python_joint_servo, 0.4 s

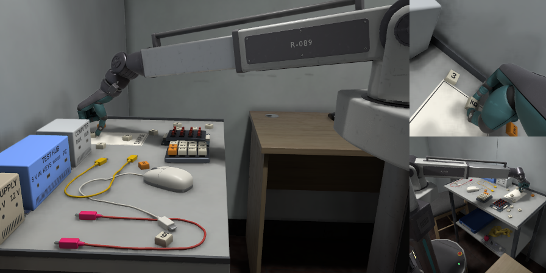R joints 51 81 274 24 -50 -41, 626 -604 17, 0 0 -100, 94 -35 0, 1, tips 15 31 121, 17 62 122, 7 32 77, -8 29 70, -16 30 60. Torso joints 692. Base. Camera 622 562 350, -28 -91 -29, -96 29 2
arm.servo_j([0.892, 1.405, 0.274, 0.413, -0.876, -0.719])
arm.gripper.move(0.001)
arm.move_thumb(0.015, 0.031, 0.121)
arm.move_index(0.017, 0.062, 0.122)
arm.move_middle(0.007, 0.032, 0.077)
arm.move_ring(-0.008, 0.029, 0.070)
arm.move_little(-0.016, 0.030, 0.060)
torso.move(0.692)
base.move(0.000, 0.000, 0.000)

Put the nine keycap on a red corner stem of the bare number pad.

arm.servo_j([0.964, 1.463, 0.255, 0.562, -1.101, -1.078])
arm.gripper.move(0.000)
arm.move_thumb(0.017, 0.048, 0.115)
arm.move_index(0.019, 0.046, 0.117)
arm.move_middle(0.007, 0.032, 0.072)
arm.move_ring(-0.008, 0.028, 0.065)
arm.move_little(-0.016, 0.030, 0.057)
